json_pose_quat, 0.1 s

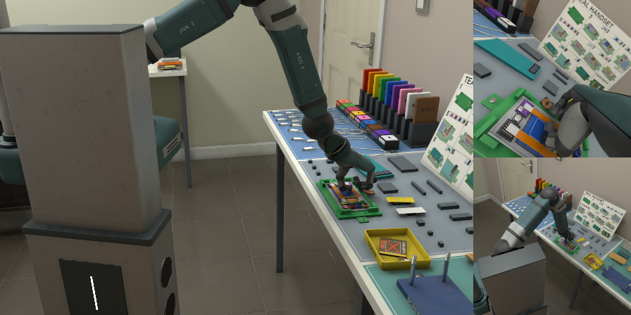R 292 -512 15, 8 2 -100, 28 -96 0, 6, tips 17 32 107, 18 62 108, 7 43 73. Base. Camera -829 -454 573, 90 21 -38, 21 -98 -3
{"arm": {"position": [0.292, -0.512, 0.015], "rotation": [0.005, -0.989, -0.139, -0.041], "gripper": 0.006, "thumb": [0.017, 0.032, 0.107], "index": [0.018, 0.062, 0.108], "middle": [0.007, 0.043, 0.073]}, "base": [0.000, 0.000, 0.000]}

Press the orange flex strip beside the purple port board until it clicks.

{"arm": {"position": [0.292, -0.512, 0.019], "index": [0.018, 0.061, 0.108], "middle": [0.007, 0.044, 0.074]}}
